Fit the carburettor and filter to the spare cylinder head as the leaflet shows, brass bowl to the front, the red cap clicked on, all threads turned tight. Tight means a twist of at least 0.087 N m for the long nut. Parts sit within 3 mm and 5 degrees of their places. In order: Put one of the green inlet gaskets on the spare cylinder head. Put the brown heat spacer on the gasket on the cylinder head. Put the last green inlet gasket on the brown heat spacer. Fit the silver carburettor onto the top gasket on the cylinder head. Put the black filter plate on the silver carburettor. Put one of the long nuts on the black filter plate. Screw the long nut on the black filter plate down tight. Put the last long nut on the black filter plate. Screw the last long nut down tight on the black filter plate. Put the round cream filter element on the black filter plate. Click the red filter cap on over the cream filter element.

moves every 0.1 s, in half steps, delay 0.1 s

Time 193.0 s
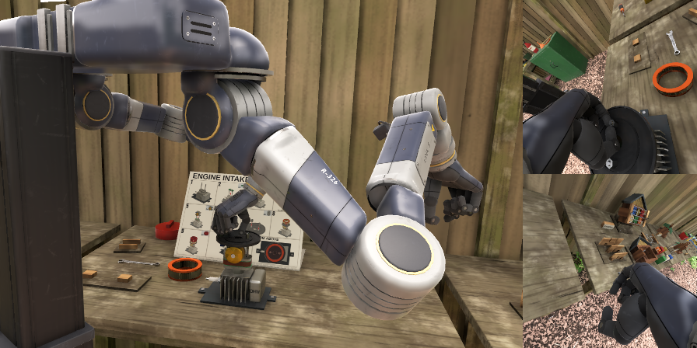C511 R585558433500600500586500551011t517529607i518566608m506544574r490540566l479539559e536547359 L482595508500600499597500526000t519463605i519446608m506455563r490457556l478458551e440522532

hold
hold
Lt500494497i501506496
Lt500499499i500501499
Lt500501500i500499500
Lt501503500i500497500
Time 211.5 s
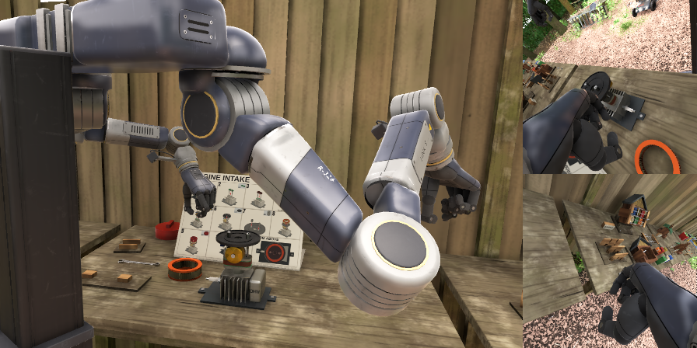C511 R585558434500600500586500551011t517529607i518566608m506544574r490540566l479539559e536547359 L454592534500600499421500562010t518471606i517434608m506457574r490459566l479460559e365528527

L461584531502434501500e449538446
L462580528501438498500e458532450
L475570518501460498500
L488554508502484501500
L497530501502496501500
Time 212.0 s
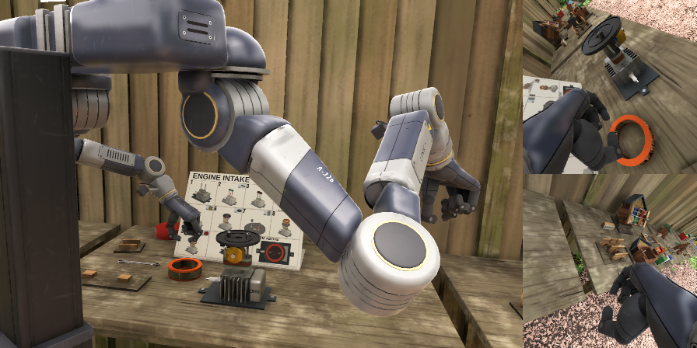C511 R585558434500600500586500551011t517529607i518566608m506544574r490540566l479539559e536547359 L447612540500600499402500522010t518471606i517434608m506457574r490459566l479460559e356537517

hold
L498498499
hold
hold
hold
Lt500501502i500498502m500499502
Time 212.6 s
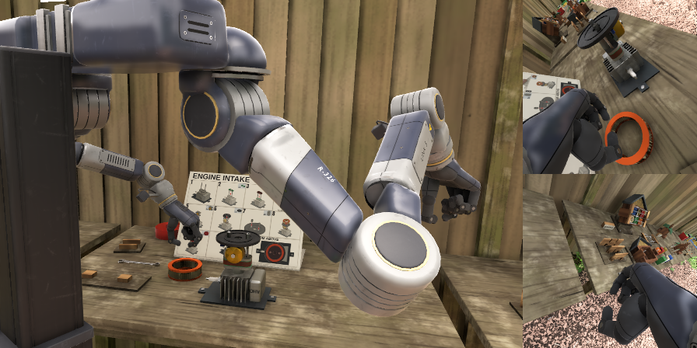C511 R585558434500600500586500551011t517529607i518566608m506544574r490540566l479539559e536547359 L447614540500600500402500522010t518471606i517434608m506457574r490459566l479460559e356538516

Lt500512511i499483507m499496511r500501505l500501501
Lt499535515i499463508m498473535r498491529l501501516
Lt497555504i502448500m498436538r496457547l497480540
Lt495550491i505455493m499422521r496421536l492437539
Lt498531486i504473491m500443501r499427512l489417508
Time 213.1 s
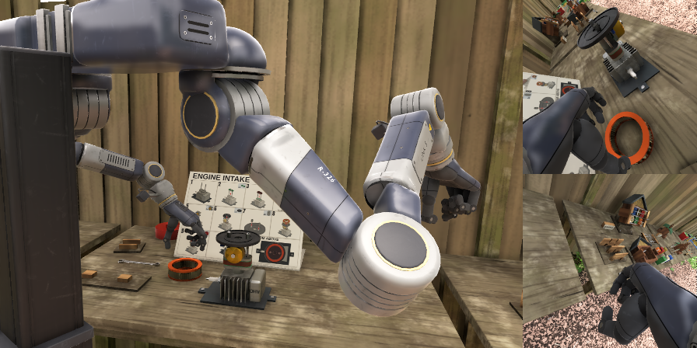C511 R585558434500600500586500551011t517529607i518566608m506544574r490540566l479539559e536547359 L447614540500600500402500522096t515524617i519381613m504399617r486420615l475441601e356538516

Lt500513489m500474494r502456494l493436484
Lm500489495r502482492l499472480
Li501499499r500489494l500491491
L498512499500498500500t500492507i501509508m500507507r500501503l503506507
L497532501t500488510i500512510m500512510r500509508
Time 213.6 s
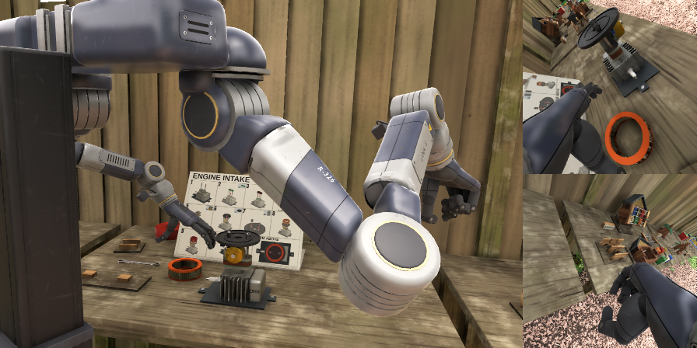C511 R585558434500600500586500551011t517529607i518566608m506544574r490540566l479539559e536547359 L447614540500600500402500521096t515536606i521371608m504370609r488371606l469375584e356538516

L497544501t500488509r500508506l502505505
L498546499t500496503r500506504l500502502
L498540499t500502499i500502501e512520498
L499532497t500503498e511512500
L499526497t500500499
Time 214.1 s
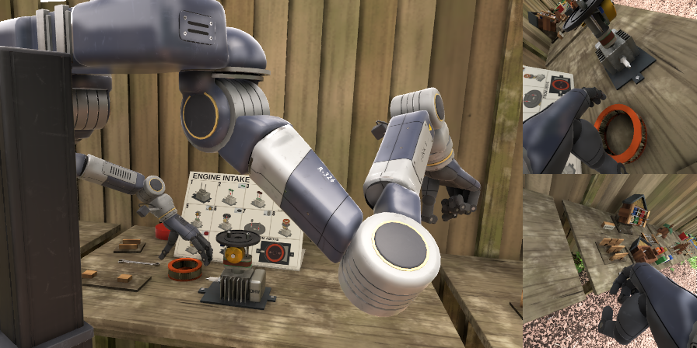C511 R585558434500600500586500551011t517529607i518566608m506544574r490540566l479539559e536547359 L447626540500600500402500521096t515527615i521383618m504382619r488382615l472385594e360545515

L498524499500498500500t500497501
L498518499t500498501i500502501m500501501
Lt500493503i500505502m500503501
Lt500499501i500501500m500501500
Li500498499m500499499
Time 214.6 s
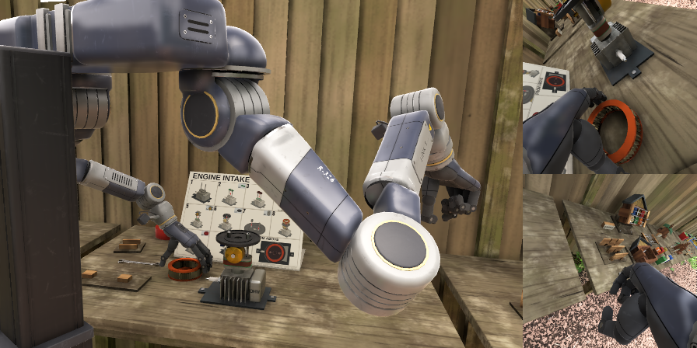C511 R585558434500600500586500551011t517529607i518566608m506544574r490540566l479539559e536547359 L447630540500600500402500520096t515521617i521387619m504385619r488382615l471385594e361547514

hold
Lt500496502i500503502m500504503r500505503l500505504
Li500504503m500504503
Lt500496502i500504503m500505503r500505503l500505504
Lt500498502i500504503m500505503r500504503l500504503
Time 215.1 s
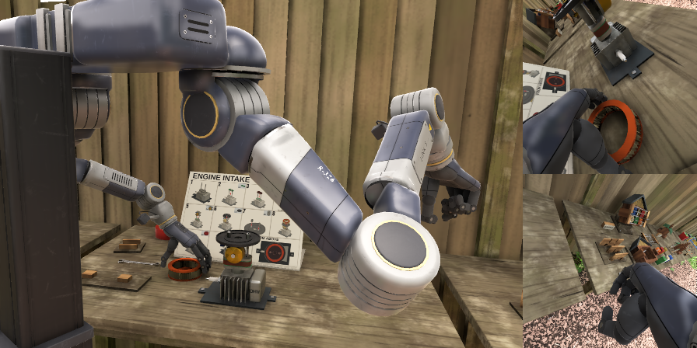C511 R585558434500600500586500551011t517529607i518566608m506544574r490540566l479539559e536547359 L447630540500600500402500520096t515519619i521387620m504387622r488387618l471390598e361547514

Lt500499501i500506503m500505503r500504503l500504503
Lt500499501i500507504m500505503r500505503l501507505
Lt500504498i500506503m500505502r500506502
Li500501501m500505501r500506501
Lm500505500r500505500
